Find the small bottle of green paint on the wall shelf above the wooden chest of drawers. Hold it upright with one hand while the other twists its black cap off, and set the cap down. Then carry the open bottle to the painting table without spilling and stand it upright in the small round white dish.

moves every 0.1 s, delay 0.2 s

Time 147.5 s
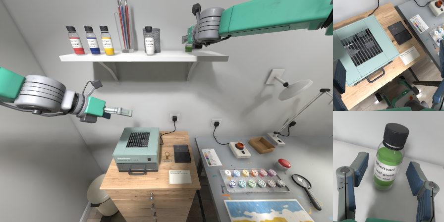C533 R527500411492518598600500508056e589487294 L451562342553566553585463462116e372479264 E500533

hold
hold
R502498497501500500460
R502498498500500500460
R502499498500500500460
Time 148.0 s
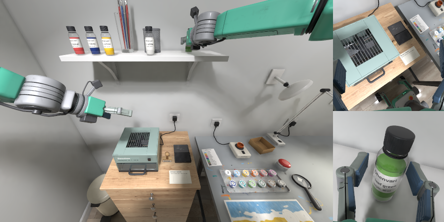C533 R527501415492518598600500508056e586489296 L451562342553566553585463462116e372479264 E500533

hold
hold
R501498498500500500460
hold
hold
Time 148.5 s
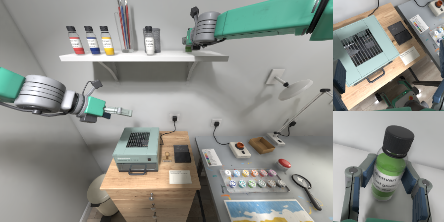C533 R527501415492517598600500509032e586489296 L451562342553566553585463462116e372479264 E500533

R502497498
R502489498
R502481498
R501477498
R501479498
R502486498
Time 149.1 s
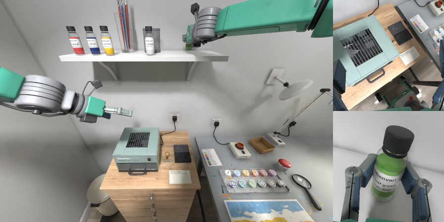C533 R527496415492517598600500509031e585487295 L451562342553566553585463462116e372479264 E500533

R502494498
hold
hold
R502499486 L501499498500500500460
R504499474 L501499498500500500460
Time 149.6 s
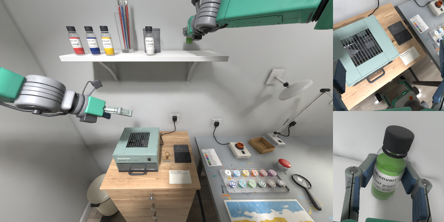C533 R527492415492517598600500509031e584486295 L451562342553566553585463462116e372479264 E500533

R506497463 L502498498500500500460
R506497459 L503498497501501502500
R506498457 L504501498506508508471
R505499458 L506505498511517515500
R505499458 L509508497516526523500
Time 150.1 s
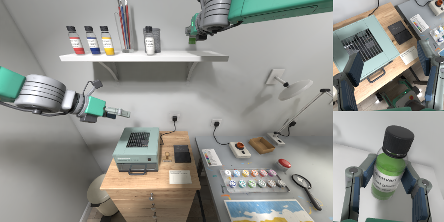C533 R528492398491517598600500509031e595480286 L452563342553567553584468457076e374478264 E500533

R505499458 L511509496520534529500
R506499457 L512510496522538532500
R505499457 L512510496522540532500
R504500458 L512511496521541531500
R504502459 L511511496520542530500
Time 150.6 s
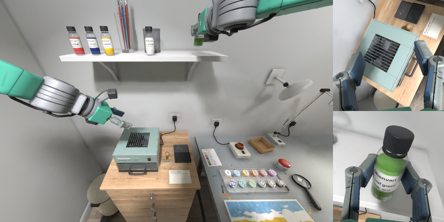C533 R530492379491517598600500509031e603476278 L456567341548573548552520417070e387470267 E500533

R502509460 L512510496519543530500
R500518463500498500500 L512510496519544529500
R496534468500495500500 L512509496518544528500
R493547474500492500500 L511510496517545527500
R490556480499491500500 L511510496516546526500
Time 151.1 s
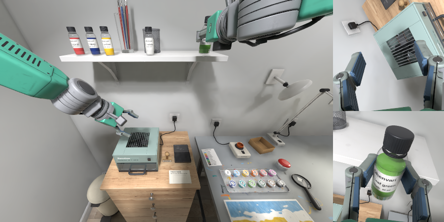C533 R530498359489517598599500511031e611474270 L462574340541582541462556427070e405465272 E500533

R489560483499491500500 L512510496515547525500
R489561485500491500500 L512509496514547524500
R488560484500491500500 L511509495513548523500
R488560484500491500500 L511508495513549522500
R488560484500490500500 L511508495512550521500
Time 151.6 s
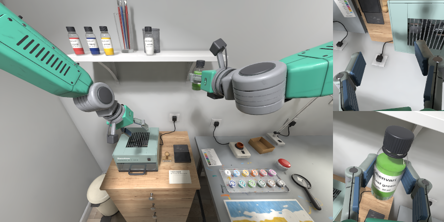C533 R525529350474517595596500526031e615484279 L468579338533588533406534503070e419465275 E500533

R488560484500490500500e496538528 L511508495511550521500
R488559484500491500500 L511508495510550520500
R488560484500491500500 L511508494509551519500
R487560484500491500500 L511508494508552517500
R485560485500490500500 L511508494507553517500
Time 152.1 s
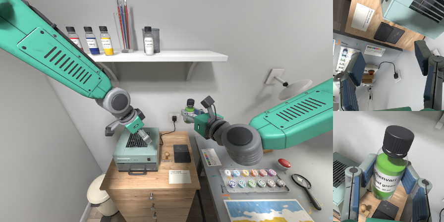C533 R519561342459517589591500542031e613503294 L474584336524594525443493582070e426468279 E500533

R483559485500490500500e485546519 L511508495506553516500
R481558486500491499500e481545517 L512507495505553514500
R478558487500491499500e479546515 L512507494504553513500
R476557488500491500500e478546513 L511507494504553512500
R474556489500490500500e474545509 L511507494503554512500
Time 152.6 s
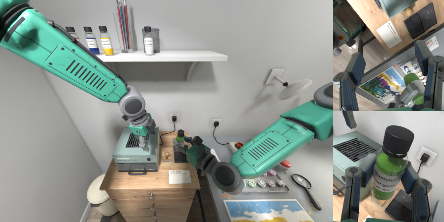C533 R511593335445517581583500556031e606529305 L481589334516597515539479590070e424475287 E500533

R474552490500491500500e476542506 L512507494501554511500
R475547491500492500500e476536504 L513507494500555510500
R481536493500494499500 L513507494499556509500
R487524495500496499500 L512507494498555507500
R493511497 L513507493497553506500
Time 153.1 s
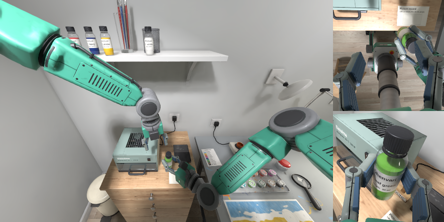C533 R498621330432516572573500568031e593552310 L488594331507600507599492515070e421488298 E500533

R497502498 L515508493497548505500
L518509492499530503500
L519510492
L512506494500502500500
hold
